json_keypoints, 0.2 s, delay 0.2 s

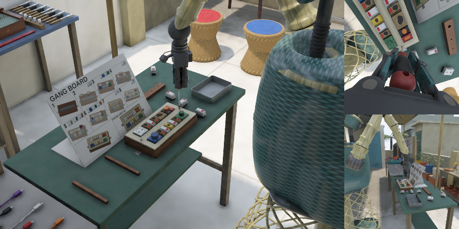R 584 -183 987, -1 0 -100, 62 -79 0, 29. Base. Camera -111 1146 1905, 39 -71 -59, -88 -47 -2
{"arm": {"points": [584.5, -182.3, 1107.3, 568.5, -163.4, 987.3, 598.6, -201.8, 987.2]}, "base": [0.0, 0.0, 0.000]}

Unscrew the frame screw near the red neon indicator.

{"arm": {"points": [589.3, -186.0, 1104.0, 577.9, -185.9, 984.2, 597.9, -185.8, 983.9]}}
